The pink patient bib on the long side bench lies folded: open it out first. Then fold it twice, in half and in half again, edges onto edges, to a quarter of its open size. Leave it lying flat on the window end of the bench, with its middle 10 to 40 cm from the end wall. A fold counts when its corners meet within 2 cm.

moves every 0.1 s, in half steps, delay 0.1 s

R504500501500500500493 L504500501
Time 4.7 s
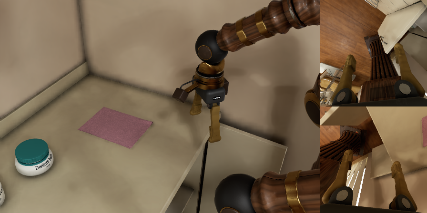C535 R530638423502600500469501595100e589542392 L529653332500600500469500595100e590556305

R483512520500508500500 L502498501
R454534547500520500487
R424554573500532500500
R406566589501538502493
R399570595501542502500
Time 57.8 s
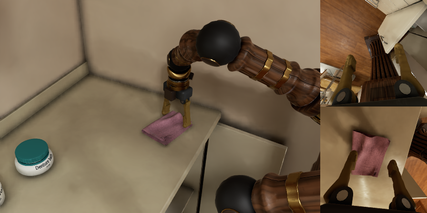C535 R515674480500600500571500430080e537577421 L529653332500600500469500595100e590556305

hold
hold
hold
hold
R504502528497500497463e482538516
R505504557493498492460e478552544
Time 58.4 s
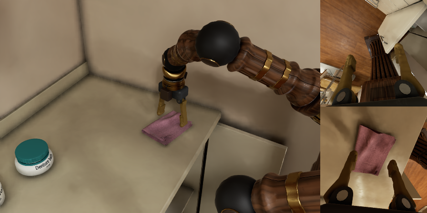C535 R513674480500600500576500435080e537577421 L529653332500600500469500595100e590556305

R505506580490498486460
R505510586488498487460
R505520565491498490464
R505530538
R505536515
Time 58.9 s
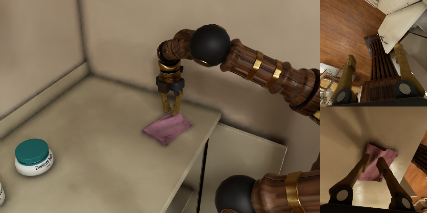C535 R513676492507600493576490436009e535585434 L529653332500600500469500595100e590556305

R504534505
R502526501
R504518501
R506508498502500501500
R509502495503500503506
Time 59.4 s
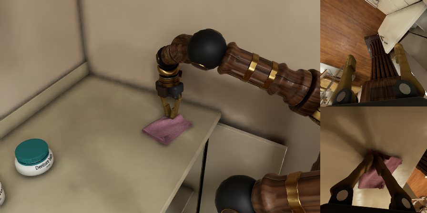C535 R513682494508599493576489436004e534589438 L529653332500600500469500595100e590556305

R510498493504500505500
R514498492506500506511
R516498491504500507500
R518500490504500505513
R517498488504500505500
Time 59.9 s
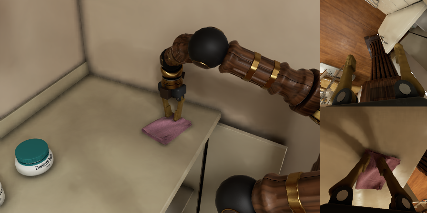C535 R515682493505600496577493436019e534586436 L529653332500600500469500595100e590556305

R517500488503500503514
R517500488
R517502488501500502514e490512474
R518502490
R516502491501500502513
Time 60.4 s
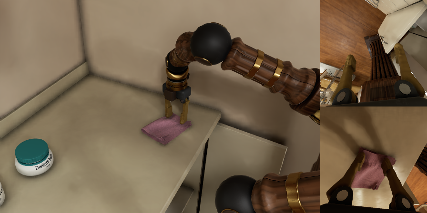C535 R518682490503600498577497436051e535583433 L529653332500600500469500595100e590556305

R514502492
R511502495501500502506
R510504497502500501500
R506502498503500503500
R504488499503500503500
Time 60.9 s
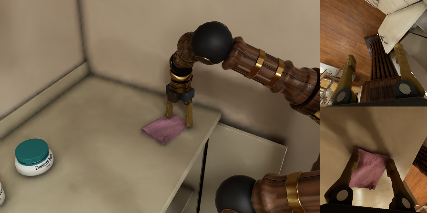C535 R520682489501600499577498436069e535582432 L529653332500600500469500595100e590556305

R501472498501500502511
R490456488
R476452476500500500513
R459462462500502500500
R451476454500504500500
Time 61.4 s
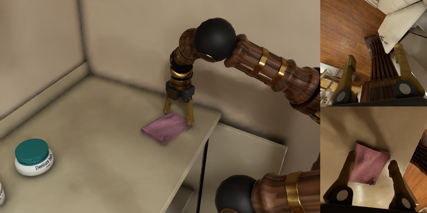C535 R518677487500600500577500436090e536578429 L529653332500600500469500595100e590556305

R461490462
hold
R493498490
hold
hold
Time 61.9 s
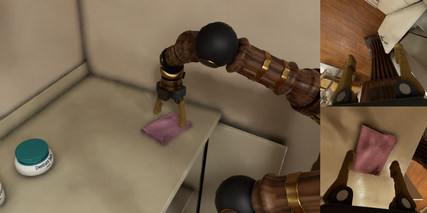C535 R511675481500600500576500435092e536578422 L529653332500600500469500595100e590556305

hold
R495500491498532501473e483536478
R488502481494564500460e479546471
R481504470491592497460
R477506465491602497460
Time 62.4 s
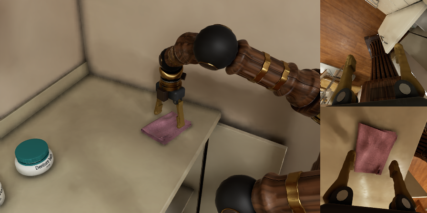C535 R510675479500600499567499425080e535580421 L529653332500600500469500595100e590556305

R476506463490606495460
R479508465491602497468
R486520473491576498500e484546482
R493532485
R499536496498520501500
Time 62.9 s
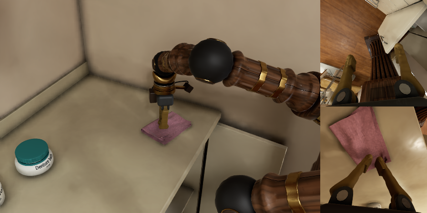C535 R505677473500600493507493400009e533585416 L529653332500600500469500595100e590556305

R502532499502506499500
R502520499504502501500
R503510497506500500505
R504502493506500500500
R503498489506500500513
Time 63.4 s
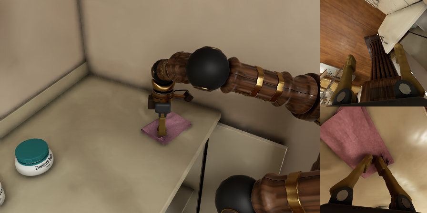C535 R505682472499600493498493400009e531589415 L529653332500600500469500595100e590556305

R502498487
R503500489504500501509
R503498489
R503500489502500499509
R503500489502500499500
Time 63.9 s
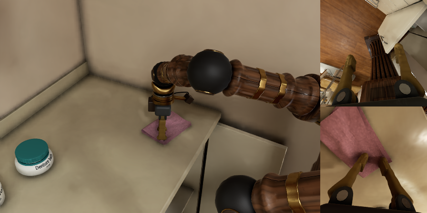C535 R505682469499600497498497400030e532589411 L529653332500600500469500595100e590556305

R503500491504500499506
R504502493506500500500
R503500497506500500500
R504486499
R504468501500500500527
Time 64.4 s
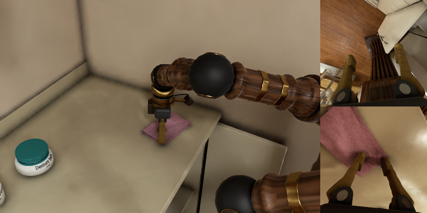C535 R505682467500600500498500400044e532589408 L529653332500600500469500595100e590556305

R504442501e506492484
R504422501498500501533e511482480
R510400497e517470474
R514386492500500500517e523462472
R519374488e529456466
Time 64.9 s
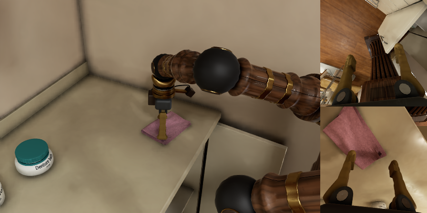C535 R505672467499600500498500400087e535584406 L529653332500600500469500595100e590556305

R521376487e530458468
R518408490
R511446497
hold
hold
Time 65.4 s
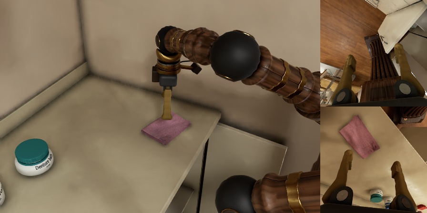C535 R508651465499600500498500400100e541573401 L529653332500600500469500595100e590556305

hold
hold
hold
hold
hold
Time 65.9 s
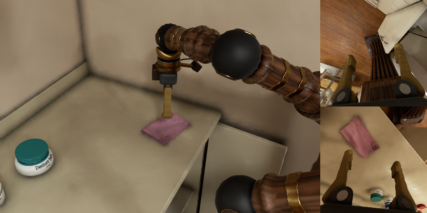C535 R508651465500600500498500400100e542573401 L529653332500600500469500595100e590556305

hold
hold
hold
hold
hold
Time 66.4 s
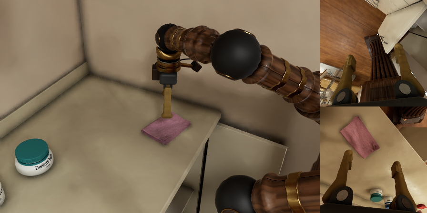C535 R508651465500600500498500400100e542573401 L529653332500600500469500595100e590556305

done
